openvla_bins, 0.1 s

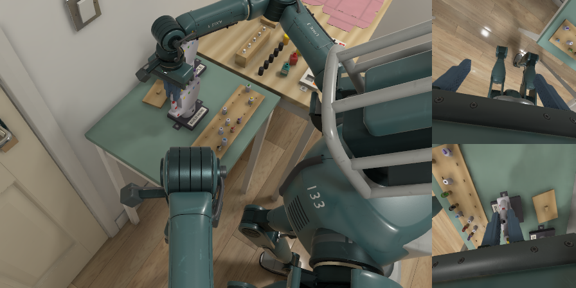R -120 -139 928, -6 53 84, -84 -48 24, 13. L -42 146 578, -5 54 84, 24 -81 53, 110. Base. Camera 877, 5 -54 -84

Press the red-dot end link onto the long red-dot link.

128 129 130 128 128 128 0 128 128 128 128 128 128 255 128 128 128
